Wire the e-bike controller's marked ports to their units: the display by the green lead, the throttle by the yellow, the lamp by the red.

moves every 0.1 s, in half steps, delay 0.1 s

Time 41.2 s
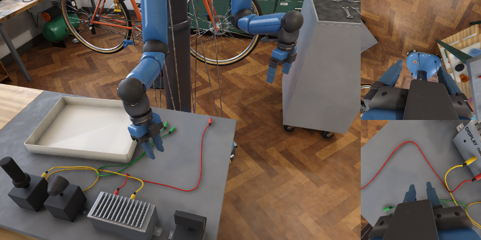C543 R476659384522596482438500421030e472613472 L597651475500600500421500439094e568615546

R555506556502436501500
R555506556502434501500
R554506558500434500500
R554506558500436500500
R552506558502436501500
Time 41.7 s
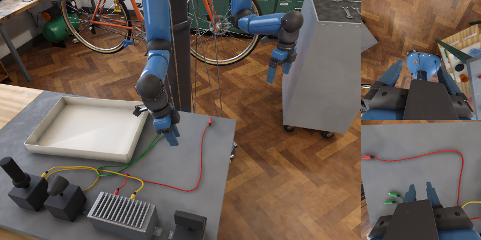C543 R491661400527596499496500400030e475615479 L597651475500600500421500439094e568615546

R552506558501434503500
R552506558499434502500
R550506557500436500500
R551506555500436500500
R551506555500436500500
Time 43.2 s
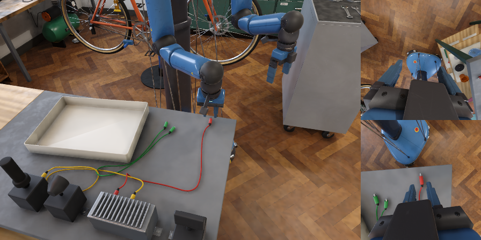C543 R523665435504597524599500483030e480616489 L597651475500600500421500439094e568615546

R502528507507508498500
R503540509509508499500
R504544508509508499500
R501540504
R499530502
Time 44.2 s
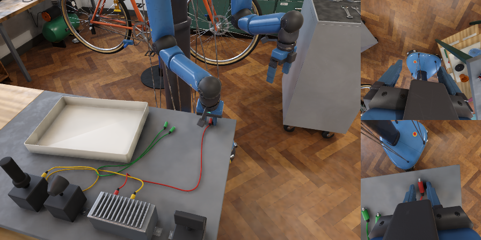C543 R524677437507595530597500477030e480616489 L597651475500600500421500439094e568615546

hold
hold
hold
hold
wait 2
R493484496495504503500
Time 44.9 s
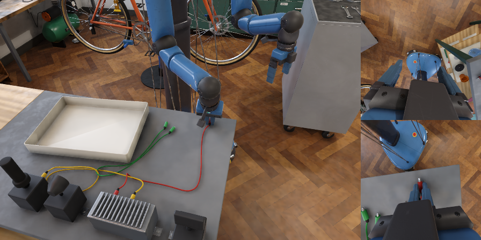C543 R524677437507595530597500477011e480616489 L597651475500600500421500439094e568615546

R483464488491510503500
R468442477485520506500
R453430470483530507500
R439442463488544504500
R429462455495558503500
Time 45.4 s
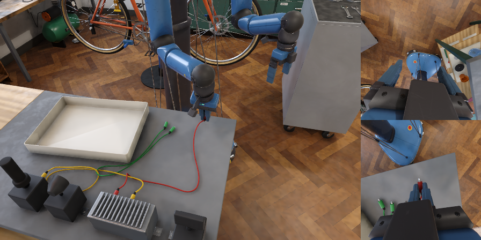C543 R516664431508598517591499459011e477617493 L597651475500600500421500439094e568615546

R425478454499564502500
R427486452502564501500
R427490452503564499500
R427490454503564499500
R427490454501564498500
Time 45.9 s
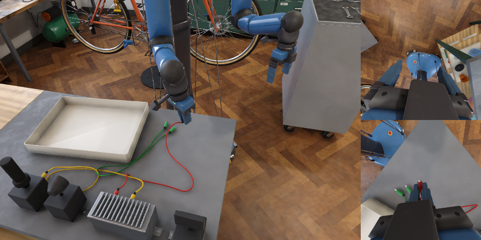C543 R498659420516598511557500418011e476617491 L597651475500600500421500439094e568615546

R425490454501566498500
R425492452501566498500
R425494452501564498500
R425498452501564498500
R425498452499564497500
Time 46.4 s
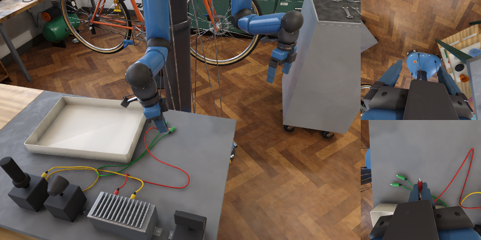C543 R477657407523597500499500400011e474616485 L597651475500600500421500439094e568615546

R425498452498564499500
R425500454498564499500
R425504454499564497500
R423506453497564497500
R423506453496564499500
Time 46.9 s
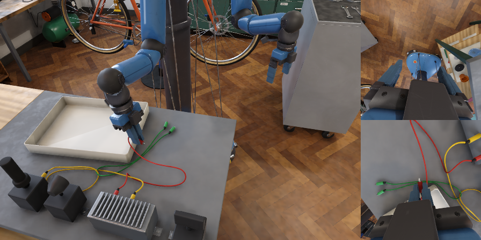C543 R457657394521597486441501419011e469614477 L597651475500600500421500439094e568615546

R422506455498564499500
R422508455498564499500
R422510455496564501500
R420510454496564501500
R420510456497564501500
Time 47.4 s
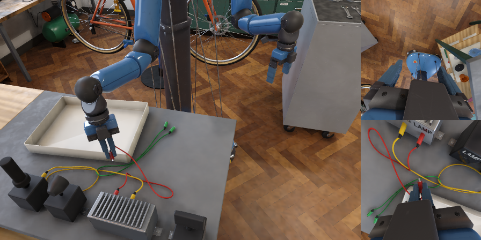C543 R435659381510596473405501468011e463611468 L597651475500600500421500439094e568615546

R425510458497562501500
R432508463496556501500
R448506472497542501500
R466502482499528502500
R484500492499514502500
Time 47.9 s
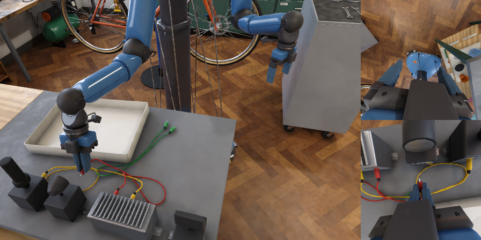C543 R416662370494595470402501521011e456606459 L597651475500600500421500439094e568615546

hold
hold
hold
hold
hold
R499514489
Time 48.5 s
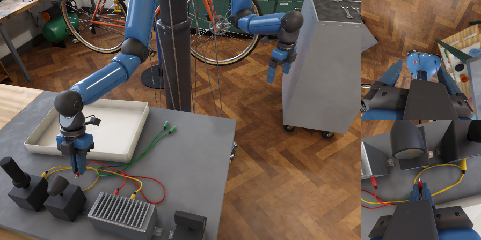C543 R414662369491595470404500527011e455605457 L597651475500600500421500439094e568615546

R498526480
R495524477
R495514477498498499500
R494506479
R495500484
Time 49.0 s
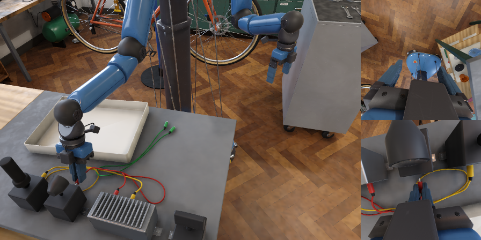C543 R413667364492595470404500527011e454603453 L597651475500600500421500439094e568615546

R495500484
R495500484
R496500482
R493500477
hold
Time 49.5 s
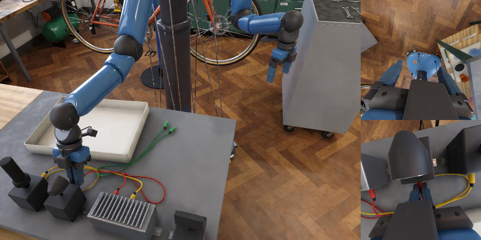C543 R412667361493595471404501526011e452599448 L597651475500600500421500439094e568615546

R494500485497500501500
hold
R496500486
hold
R497500491
R497500495
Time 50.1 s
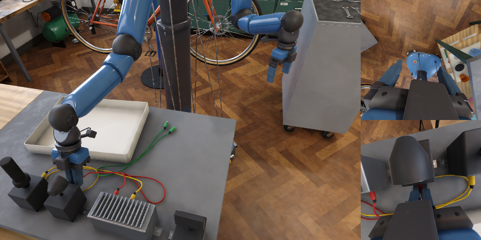C543 R412667360492595471404500527011e451598447 L597651475500600500421500439094e568615546

R500500500
R501500503
R501500504
hold
hold
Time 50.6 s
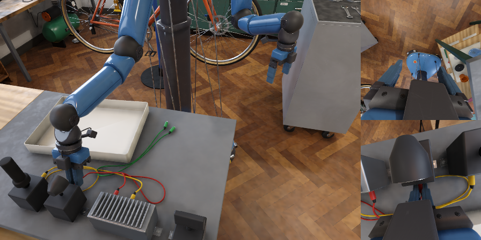C543 R412667360492595470404500526011e452600449 L597651475500600500421500438094e568615545

R501500503500500500519
hold
hold
R501498503
hold
hold
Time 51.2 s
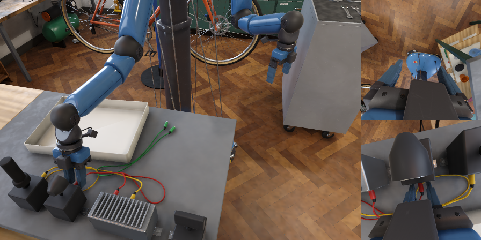C543 R412667361492595470404500526030e452600449 L597651475500600500421500439094e568615546

R501488504
R501470509
R510454520502492501500
R526444534503478499500
R541452541503462499500
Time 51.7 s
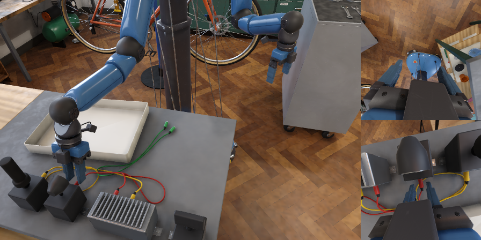C543 R413662363492595470403500524030e453602452 L597651475500600500421500439094e568615546

R550474544502448501500
R555492544504440501500
R557498544504436499500
R559498545504436499500
R558498547504436501500
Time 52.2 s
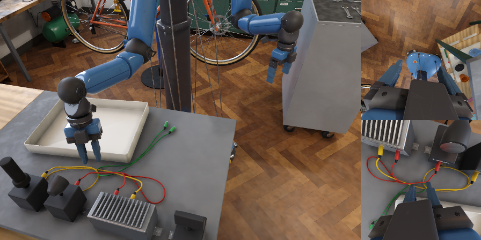C543 R428654376508596473404500471030e459609464 L597651475500600500421500439094e568615546

R556498546504436501500
R556498546504436501500
R556502546504436501500
R556504546504438501500
R554504546503438503500
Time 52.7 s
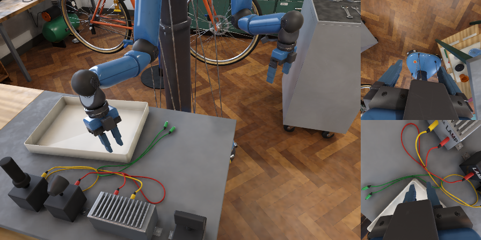C543 R442654388519597483434499425030e463612469 L597651475500600500421500439094e568615546

R554506548501436503500
R552508547501438503500
R552512547501438503500
R552514547501438503500
R552514547501438503500
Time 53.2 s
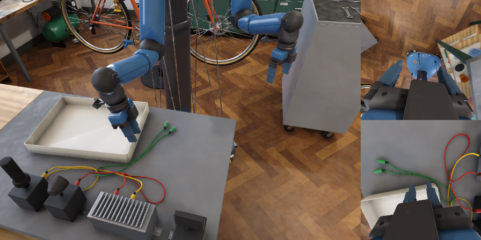C543 R457656401522598497488499401030e469614477 L597651475500600500421500439094e568615546

R552514545499438504500
R552518547499438504500
R550518546499436502500
R550518546499436502500
R549518544499440502500
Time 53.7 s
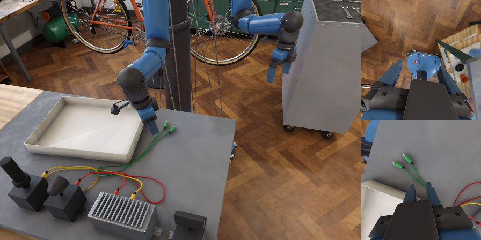C543 R471661413517598508546499411030e474616486 L597651475500600500421500439094e568615546

R545518541499442502500
R539514534497450501500
R530510525497466501500
R516506516500480500500
hold
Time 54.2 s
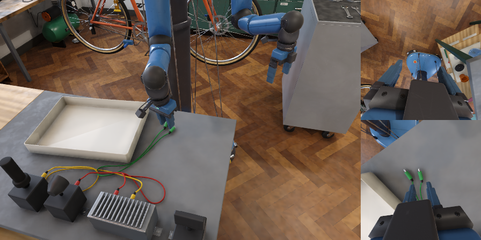C543 R482665424509599513583500444030e476617495 L597651475500600500421500439094e568615546

hold
R500500500
hold
R503506503503500499500
R506516506508500494500
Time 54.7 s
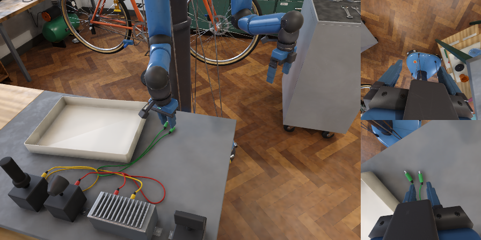C543 R483666424509599514585500447030e476617496 L597651475500600500421500439094e568615546

R508528509514500490500
R507540511516500489500
R506542508513498492500
R503536505508498496500
R501524503
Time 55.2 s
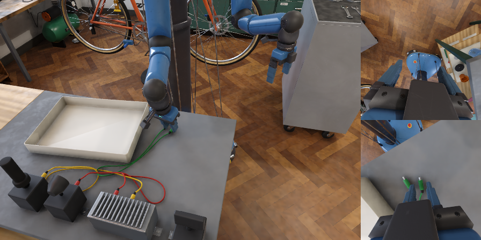C543 R485674427516595525585500447030e476617492 L597651475500600500421500439094e568615546

hold
hold
R500500500500500500470
hold
hold
hold
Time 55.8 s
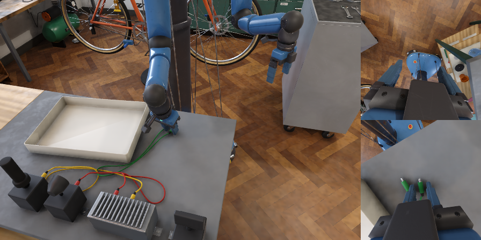C543 R485677427516595526585500447030e476617491 L597651475500600500421500439094e568615546

hold
hold
hold
hold
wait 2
R499484491500506500500
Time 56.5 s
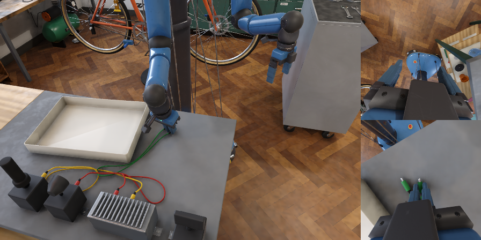C543 R485677427516595526585500447011e476617491 L597651475500600500421500439094e568615546

R498464480498514499500
R498446470497526501500
R497440459497540503500
R495452452493550508500
R494470454489556513500
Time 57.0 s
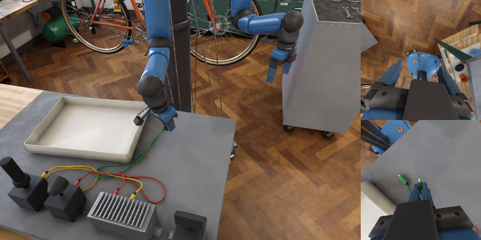C543 R484665419520596519569500428011e475616488 L597651475500600500421500439094e568615546

R496484456490560516500
R495492458490560516500
R493496460492560518500
R492498461496560520500
R494500462499560516500
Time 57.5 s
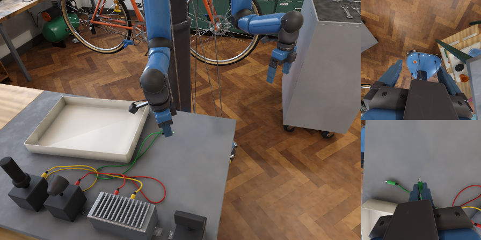C543 R483662407510600502520500402011e476616485 L597651475500600500421500439094e568615546

R494500462499560515500
R493500458500562513500
R491500457501562509500
R493500453501562504500
R494500449500562500500
